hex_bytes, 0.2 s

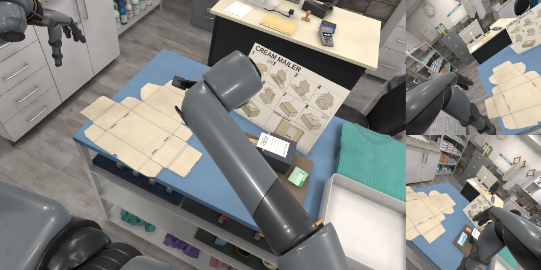R 97 469 437, 0 100 0, 31 0 95, 96, tips 17 -13 122, 29 106 123, 6 107 125, -18 107 121. L -323 503 673, 0 100 0, -31 0 -95, 96, tips 29 7 124, 29 -109 122, 6 -110 125, -18 -108 121. Base. Camera 1767, 9 78 62, 99 -12 0

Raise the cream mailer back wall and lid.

8008008008008008000008008008008008008008008008008008008008008008008008008006D99454F968981F6FA72B8006B67647E5708776800800800
